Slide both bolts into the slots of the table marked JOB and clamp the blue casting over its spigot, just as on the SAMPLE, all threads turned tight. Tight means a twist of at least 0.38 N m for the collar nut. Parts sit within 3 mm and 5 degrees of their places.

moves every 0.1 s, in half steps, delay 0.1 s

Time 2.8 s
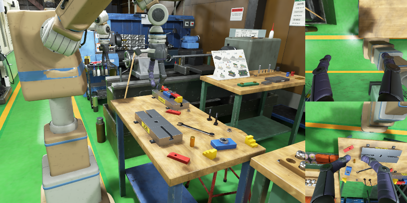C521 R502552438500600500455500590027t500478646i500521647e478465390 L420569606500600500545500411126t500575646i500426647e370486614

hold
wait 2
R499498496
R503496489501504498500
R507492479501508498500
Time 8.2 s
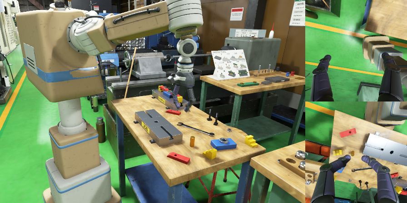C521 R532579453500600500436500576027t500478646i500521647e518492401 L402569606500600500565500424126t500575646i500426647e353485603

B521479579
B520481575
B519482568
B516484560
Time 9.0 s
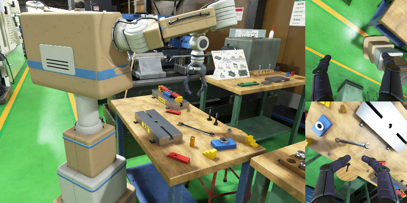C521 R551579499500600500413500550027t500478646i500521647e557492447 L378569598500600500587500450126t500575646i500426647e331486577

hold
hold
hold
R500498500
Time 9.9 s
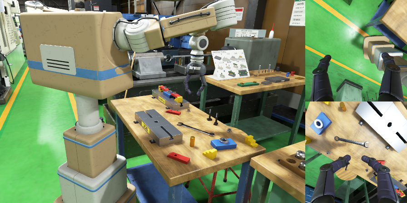C521 R551578500500600500413500550027t500478646i500521647e558492450 L377569598500600500587500451126t500575646i500426647e330485576

R550542544500474500500
R564552557502464499500
R574560562501454498500
R579564565501448498500e490550582
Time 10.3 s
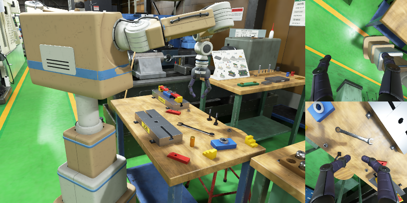C521 R560586508499600499406499535027t500478646i500521647e558495459 L377569598500600500587500451126t500575646i500426647e330485577

R577562565501450498500e482560590
R573562560502456499500e470568598
R560548549503468497500e465562587
R541534536503480497500e464554571 Le505498503
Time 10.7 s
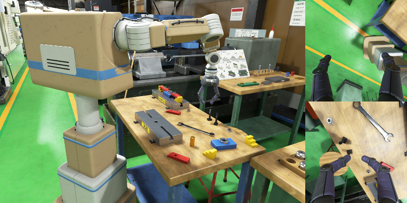C521 R576600521499600499400499501027t500478646i500521647e554506477 L377569598500600500587500451126t500575646i500426647e330486576

R519516517501490498500e473532543
hold
R500494500
hold
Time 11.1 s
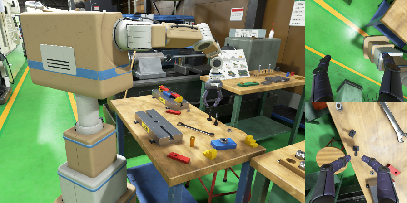C521 R582605526500600499400500492027t500478646i500521647e550513486 L377569598500600500587500451126t500575646i500426647e330486576

hold
hold
R497512497
R497528497
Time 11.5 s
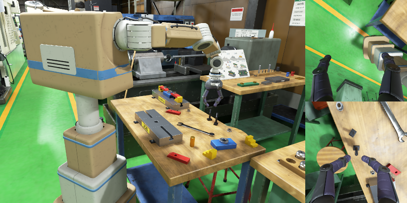C521 R582605526500600500400500492027t500478646i500521647e549513487 L377569598500600500587500451126t500575646i500426647e330485576

R497544497
R499550496502502499500
R499548496
R497538497
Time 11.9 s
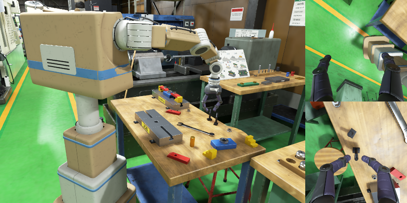C521 R582613526500600500400500492027t500478646i500521647e547519489 L377569598500600500587500451126t500575646i500426647e330485576

R497520497
R497506497
hold
hold
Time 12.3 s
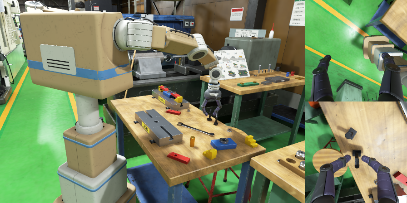C521 R582619526500600500400500493027t500478646i500521647e545524490 L377569598500600500587500451126t500575646i500426647e330485576

hold
hold
R496494495
hold
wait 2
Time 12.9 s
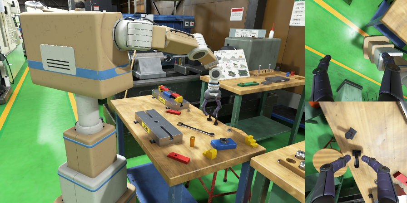C521 R582618526500600500400500493027t500478646i500521647e546523490 L377569598500600500587500451126t500575646i500426647e330485576

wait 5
R496496495
R496496493
hold
hold
hold
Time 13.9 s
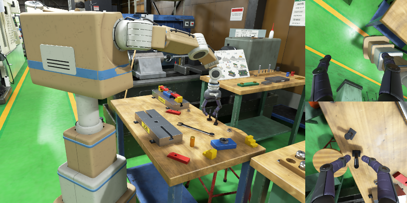C521 R582618526500600500400500493027t500478646i500521647e546523489 L377569598500600500587500451126t500575646i500426647e330485576

Rt500505500i500495500
hold
Rt500505500i500495500
Rt500505500i500495500
Rt500505500i500495500
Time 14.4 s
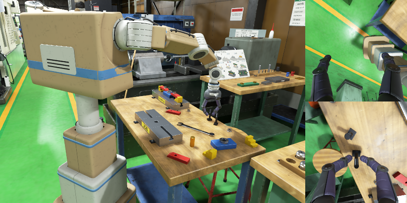C521 R582618526500600500400500493018t500483646i500517647e546523489 L377569598500600500587500451126t500575646i500426647e330485576

Rt500505500i500495500
Rt500505500i500494500
Rt500505500i500494500
Rt500504498i500494497
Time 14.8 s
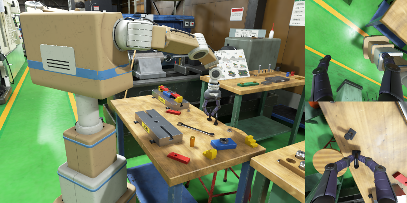C521 R582618526500600500400500493007t500488647i500512647e546523489 L377569598500600500587500451126t500575646i500426647e330485576

Rt500509495i500486493
Rt500515492i500478488
Rt500516492i500477488
R497484497500498500500i500477488
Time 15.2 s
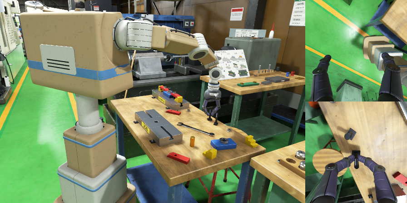C521 R582618526500600500400500493004t500490646i500511646e546523489 L377569598500600500587500451126t500575646i500426647e330485576

R496464495500494500500
R480444497500484500500t500511495i500483492
R452430501500470500500t500506498i500489496
R421440506500456500500t500508497i500487495
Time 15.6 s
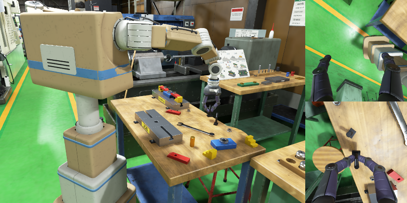C521 R579611526500600500401500485005t500490646i500511646e549518487 L377569598500600500587500451126t500575646i500426647e330485576

R395464509498444501500t500510496i500484493
R377486512498436501500t500512494i500482491
R371496514499432502500t500514493i500480490
R371498514501428502500t500515493i500478489e487484527
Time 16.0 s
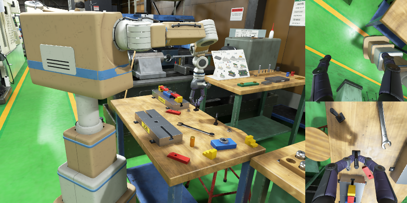C521 R558605529501600500415501447005t500490646i500511646e552509481 L377569598500600500587500451126t500575646i500426647e330485576

R377498512501426502500t500515493i500477488
R377496512499426502500
R375498513499424502500
R373496513501424502500
